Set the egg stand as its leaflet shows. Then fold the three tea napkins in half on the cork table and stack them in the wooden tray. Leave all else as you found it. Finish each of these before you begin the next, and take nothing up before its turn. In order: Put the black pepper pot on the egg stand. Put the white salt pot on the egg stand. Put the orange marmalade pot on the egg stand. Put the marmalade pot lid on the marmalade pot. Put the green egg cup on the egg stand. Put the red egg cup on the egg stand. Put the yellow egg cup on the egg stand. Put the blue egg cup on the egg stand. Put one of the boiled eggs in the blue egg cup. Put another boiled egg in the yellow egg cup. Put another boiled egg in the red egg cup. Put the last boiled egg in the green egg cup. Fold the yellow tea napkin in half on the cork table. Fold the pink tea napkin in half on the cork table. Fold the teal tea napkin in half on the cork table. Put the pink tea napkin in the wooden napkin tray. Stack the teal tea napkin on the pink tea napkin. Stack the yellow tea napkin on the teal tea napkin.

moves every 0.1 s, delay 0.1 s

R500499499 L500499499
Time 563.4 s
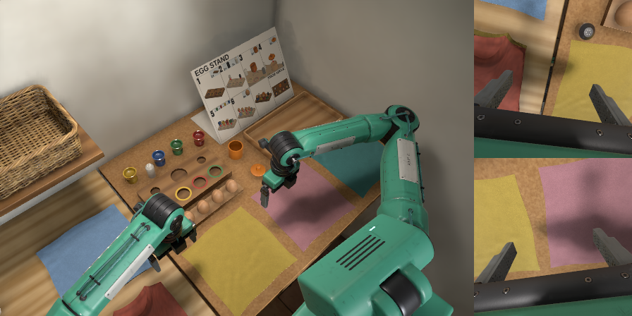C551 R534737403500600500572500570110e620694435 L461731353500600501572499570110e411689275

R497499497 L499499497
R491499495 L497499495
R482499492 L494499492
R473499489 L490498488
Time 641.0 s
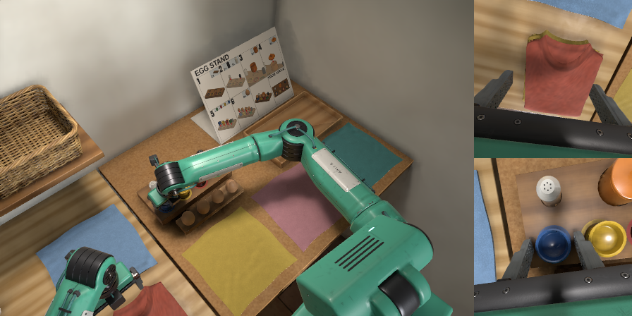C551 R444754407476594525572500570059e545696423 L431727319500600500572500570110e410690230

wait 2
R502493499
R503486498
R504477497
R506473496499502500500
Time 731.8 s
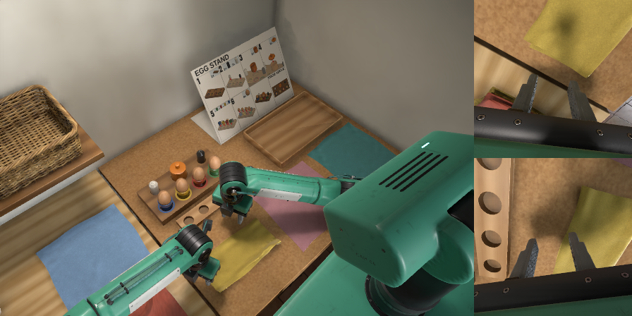C551 R500754391500600500590500457044e588728396 L477754345500600500590500456044e417679277

hold
B501496493
B501488479
B502478463
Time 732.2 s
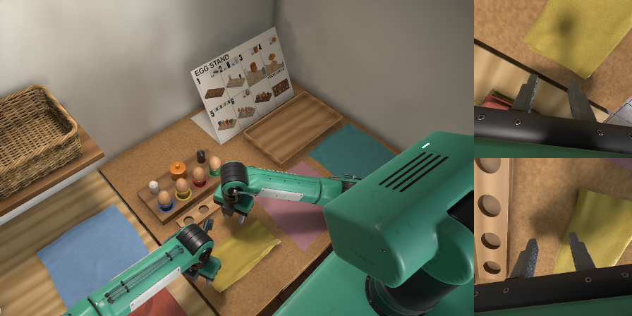C551 R503754393501600501589500454044e592728397 L479754348501600500589499454044e418679282

B502470449
B503464438
B503460430
B503459427
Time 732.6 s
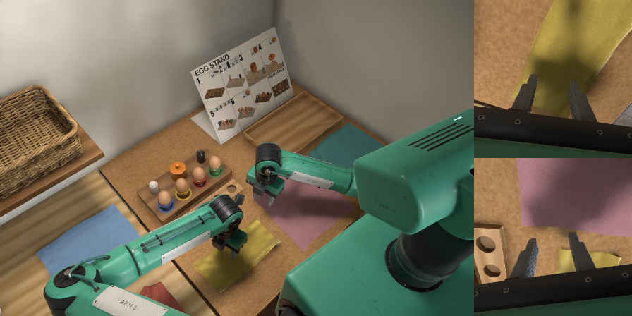C551 R529755411500600500581500442044e613728401 L499754369500600500581499442044e426680307

B502460429
B502463436
B502468445
B502476458
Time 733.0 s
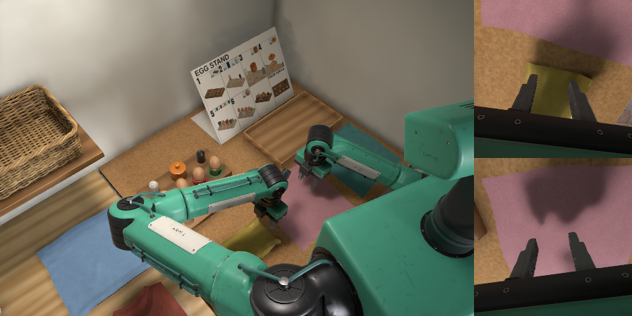C551 R567755427500600500569500427044e647728400 L529753392500600499568500427044e445679347

B501485474
hold
hold
hold
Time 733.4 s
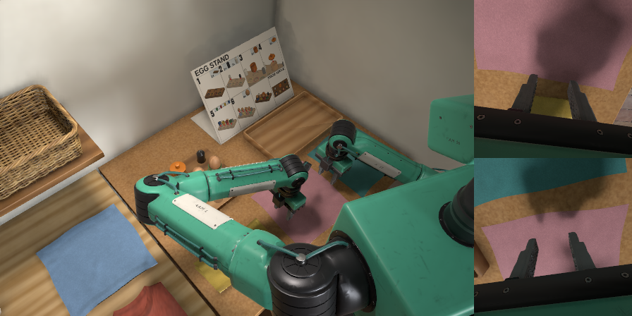C551 R579754430500600500564500423044e661728398 L539753398500600500564500423044e456679361

hold
hold
hold
hold
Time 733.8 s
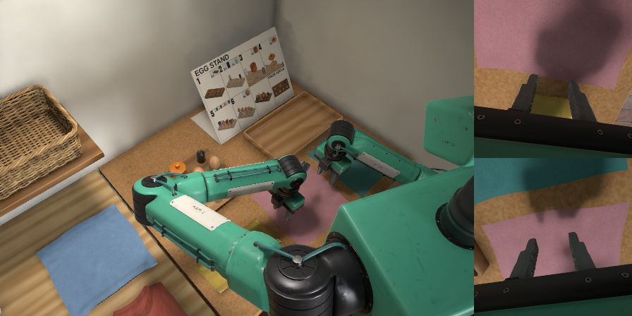C551 R579755431500600500564500423044e661728398 L539754398500600500564500423044e456679361

hold
R500503499 L500504500
R501509499500500500497e505496504 L500509501500500500497
R502515500e510492507 L501515501
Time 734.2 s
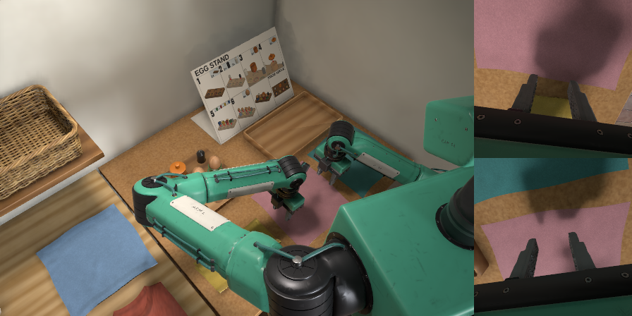C551 R579756430500600500564500423044e661728398 L539755398500600500564500423043e456680361

R502518500500500500497e511491509 L501518502
R502518499e510491509 L500518502500501500500
R502516499500501500500e509490510 L500516501
R501512499e507491509 L500512500
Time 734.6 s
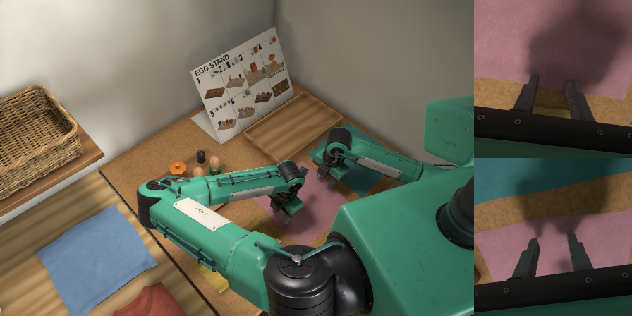C551 R580763431501600500564500423040e666725401 L539762399500600499563499422041e458683361

R500508499e504493507 L500508499
R500505499e503494506 L500506499
R500504499e502495505 L500505499
Re501497504
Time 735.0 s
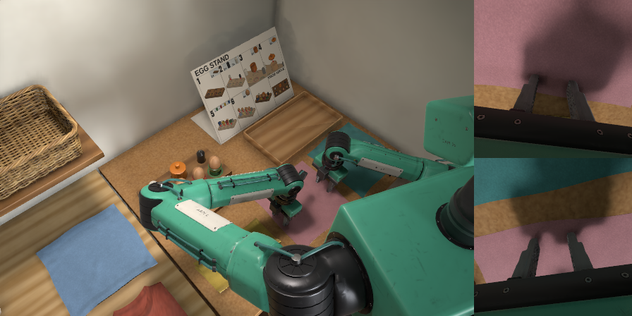C551 R580767430501600500563500423040e668721405 L539766400500600499563499422041e458685361

L500503499500500500497
R500500500
hold
hold
hold
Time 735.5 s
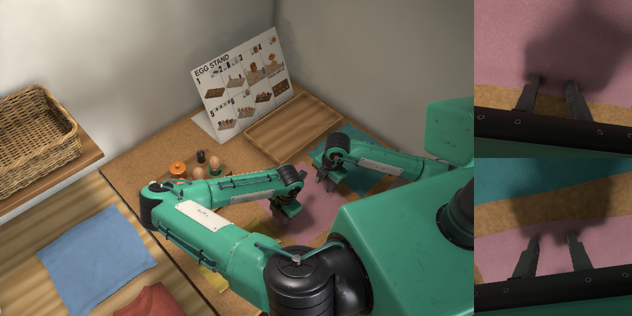C551 R580767430501600500563500422041e668721405 L539766400500600500563500422038e458685361

R500500500500500500493 L501502498500500500496
R500501500500500500490 L501502498500500500490
hold
R501501499500500501494 L500502499499500499496
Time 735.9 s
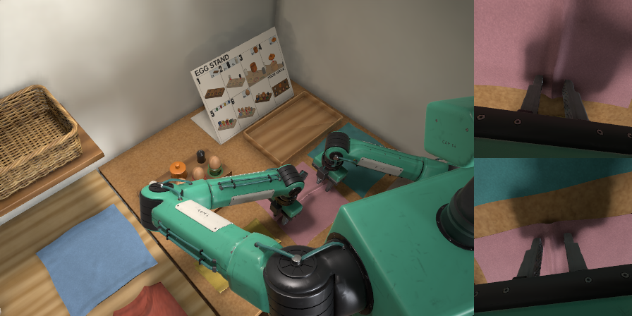C551 R579767431501600500563500422031e668721406 L539766400499600500563501422029e459685361

hold
hold
L500503498500500500500
R500501499500500500496 L500503498500500500496
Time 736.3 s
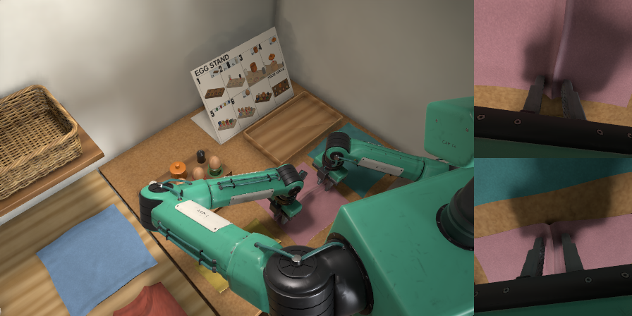C551 R580767430500600500563500422025e669721405 L539766400500600500563500422025e458685361

hold
hold
hold
R500501500501500500494 L501502498499500500493
hold
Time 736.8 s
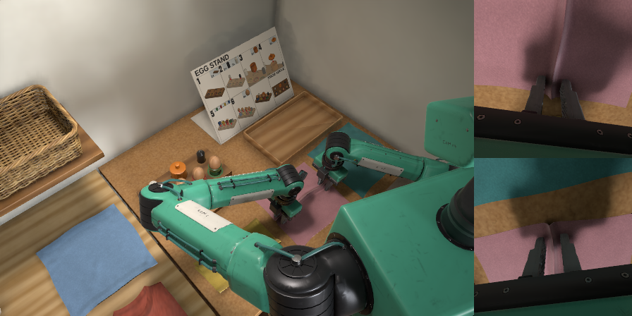C551 R580767430500600500563500422017e669721405 L539766400500600500563500422016e458685361

hold
hold
R500501499500500500496 L500502498500500499496
hold
hold
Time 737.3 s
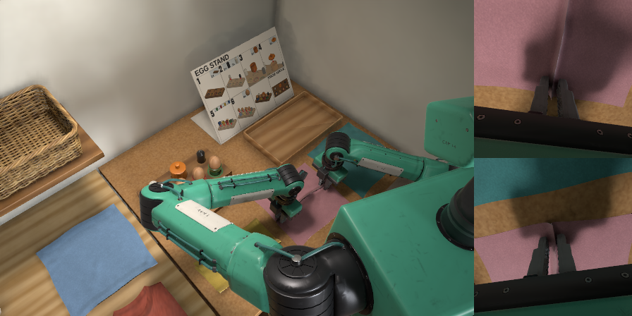C551 R580767430500600500563500422013e668721405 L539766400500600500563500422013e458685361

hold
R500501499500500500494 L500502498499500500494
R500501499500500500494 L500502498499500500494
R500501499500500500495
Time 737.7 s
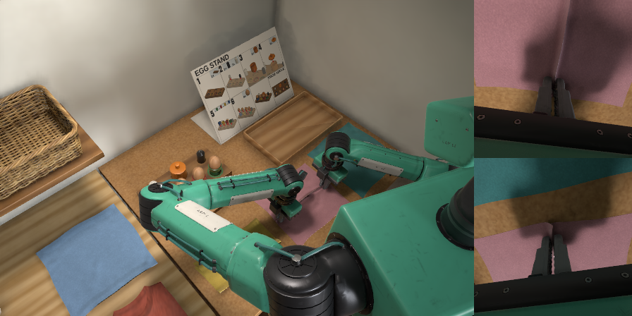C551 R580767431501600500563500422004e668721405 L539766400500600500563500422005e458685361

L501502498500500500495
hold
hold
hold
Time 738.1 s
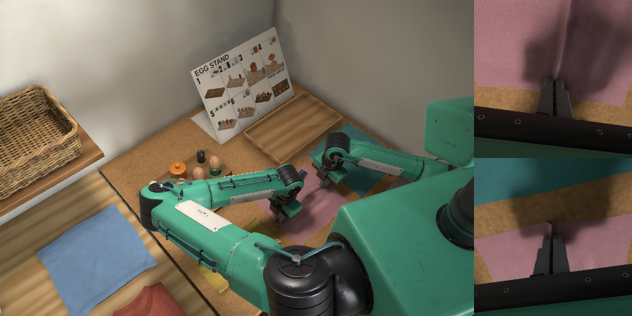C551 R579767431501600500563500422002e668721406 L539766400500600500563500422002e458685361

hold
R500498499 L500500498500500500500
R500496500501500501500 L500497499
R500492501 L499493500501500501500
R499489501502500502500 L498489501502500502500
R497486502 L497487503502500502500
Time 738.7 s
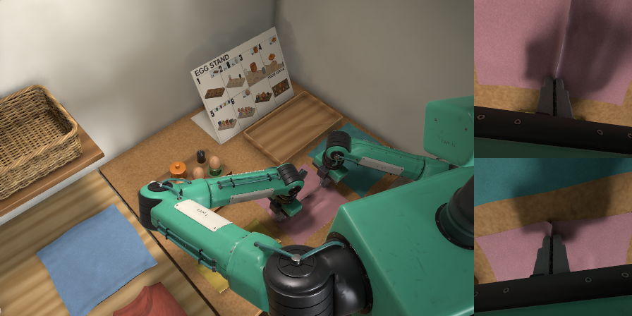C551 R579765431499600501563501422002e669720406 L538764400499600501563501422002e458685361

R497485504502500502500 L496486504502500502500
R495484506502500502500 L495484505502500502500
R495483506502500502500 L495483506502500502500
R493482507503500502500 L493482508502500502500
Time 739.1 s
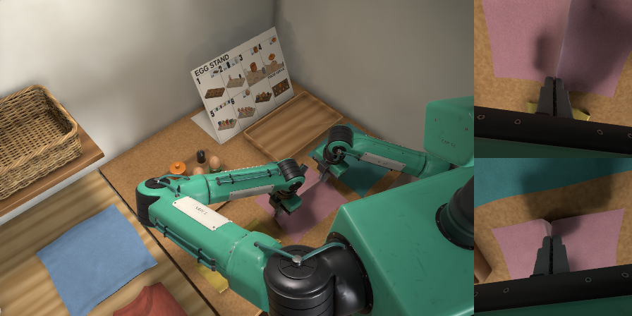C551 R577759433496600504563505422002e669719408 L537758402496600504563505422002e457682362

R493481508503500502500 L493482509502500503500
R492480510503500502500 L492481510503500503500
R491480511503500503500e494490511 L491481510503500503500
R490481511503500503500e496485515 L490481511503500502500
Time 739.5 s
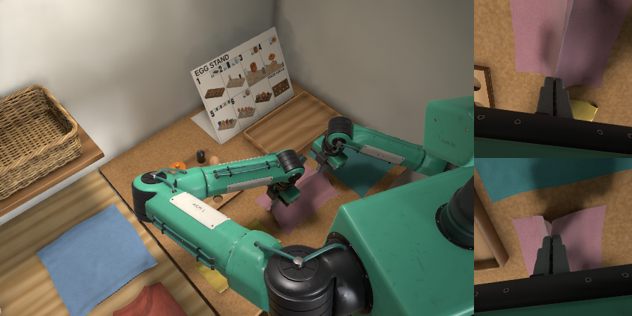C551 R574752437493599508563510423002e666716411 L533750406493599507563510423002e456677363

R490481511503500503500 L490481512503500502500
R491481511502499502500 L490482512502500503500
R490482512502499502500 L490483512502500503500e497485503
R490483512502500502500 L490484511502500502500
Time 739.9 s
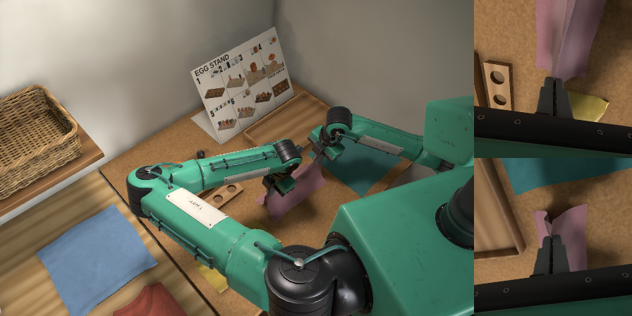C551 R570744442490599511563515424002e664711416 L529743411489599510562515423002e454672363

R491485510502500502500 L491485510502500502500
R492486509502500502500 L492486509502500502500
R493488508502500502500 L493488508502500502500
R495490506 L494490507
